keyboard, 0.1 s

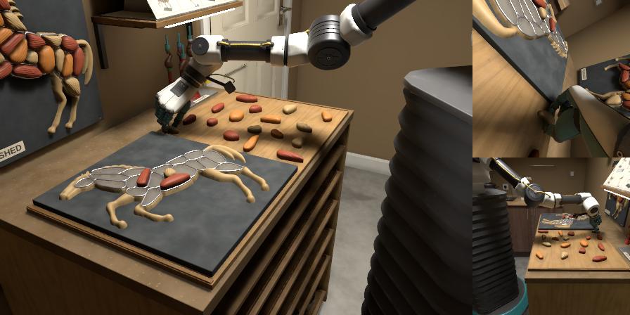R -190 443 1001, -33 91 24, -59 0 -81, 8, tips 15 29 124, 16 61 125, 6 43 72, -10 40 64, -21 39 58. Base. Camera 471, -1 47 88, 100 1 0

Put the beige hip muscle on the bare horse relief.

> r7 x8 index 0 -1 0 middle 0 0 -1 ring 0 0 -2
